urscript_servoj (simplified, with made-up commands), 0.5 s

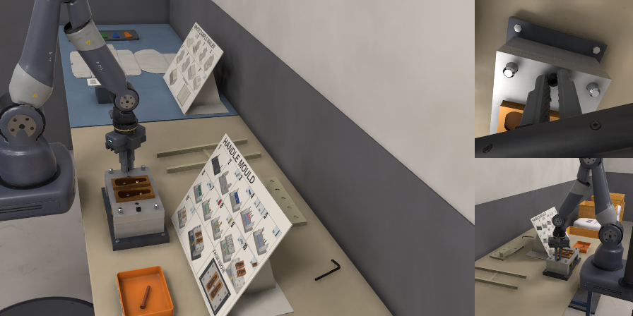R joints -4 26 126 -1 28 -118, 326 17 108, 0 0 -100, 85 53 0, 12. Torso joints 595. Base. Camera 159 -1294 899, 32 81 -49, 94 -32 7
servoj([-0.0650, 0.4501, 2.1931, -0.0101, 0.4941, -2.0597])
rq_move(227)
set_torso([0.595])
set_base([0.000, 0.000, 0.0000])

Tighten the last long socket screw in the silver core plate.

servoj([-0.0670, 0.4520, 2.1921, -0.0064, 0.4922, -0.9535])
rq_move(254)
set_base([0.000, 0.000, 0.0002])
